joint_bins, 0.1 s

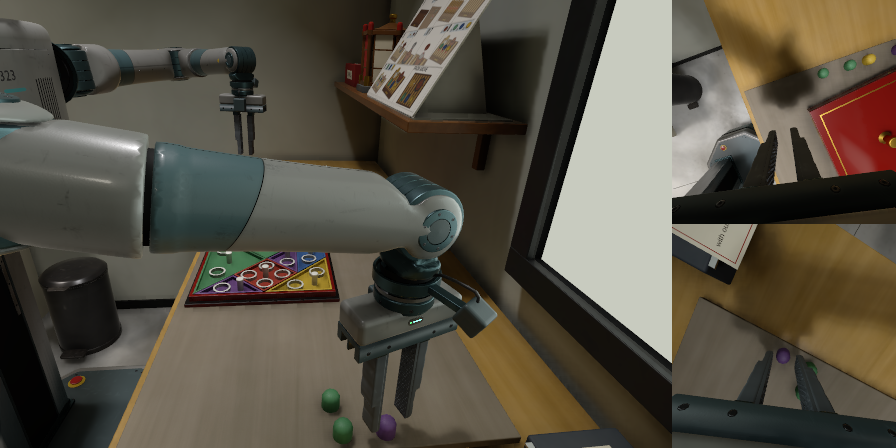R joints 87 47 -98 63 -87 80 -95, 715 -476 853, -1 0 -100, -94 -35 1, 36. L joints 95 73 -89 124 -86 94 -50, 468 403 970, 0 1 -100, 98 -17 0, 22. Torso joints 676. Base. Camera 597 -801 1247, 12 91 -40, 99 -12 4

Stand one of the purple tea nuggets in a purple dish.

127 128 128 127 128 127 128 72 128 128 128 128 128 128 128 44 128 128 128 128
